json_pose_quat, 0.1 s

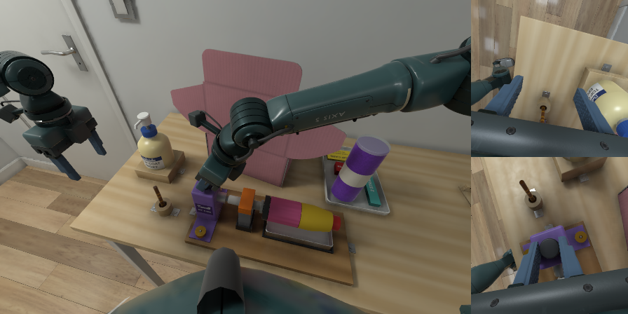R 409 51 159, 20 44 -88, 91 -41 0, 27. L 461 329 180, 0 0 -100, 96 -28 0, 74. Base. Head -3 44. Camera 111 -4 522, 71 -3 -70, -5 -100 0
{"right": {"position": [0.409, 0.051, 0.159], "rotation": [0.134, -0.813, -0.528, -0.208], "gripper": 0.027}, "left": {"position": [0.461, 0.329, 0.180], "rotation": [0.002, -0.801, -0.599, 0.001], "gripper": 0.074}, "base": [0.000, 0.000, 0.000], "head": [-0.049, 0.773]}

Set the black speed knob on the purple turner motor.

{"right": {"position": [0.408, 0.050, 0.158], "rotation": [0.133, -0.814, -0.528, -0.202], "gripper": 0.037}, "left": {"position": [0.461, 0.330, 0.179]}}
